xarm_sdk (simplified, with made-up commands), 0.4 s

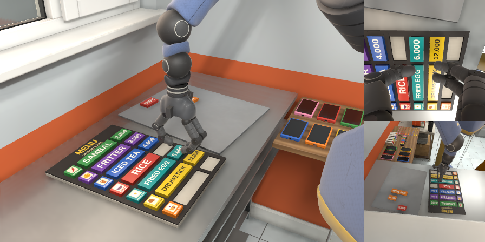R 239 -679 70, 0 0 -100, -66 75 0, 38, tips 0 -31 159, 15 29 160, -15 29 160. Base. Camera 494 177 661, -26 -83 -49, -95 30 0
arm.set_servo_cartesian([238.9, -679.3, 70.2, 179.7, 0.0, -138.6])
arm.set_gripper_position(210)
arm.move_thumb(0.0, -30.9, 159.0)
arm.move_index(15.2, 29.3, 160.5)
arm.move_middle(-15.2, 29.3, 160.3)
base.move(0.0, 0.0, 0.0)

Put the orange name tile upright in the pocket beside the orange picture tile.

arm.set_servo_cartesian([199.6, -785.2, 70.6, 180.1, 0.4, -140.3])
arm.move_thumb(0.0, -31.1, 159.0)
arm.move_index(15.2, 29.4, 160.4)
arm.move_middle(-15.2, 29.4, 160.2)
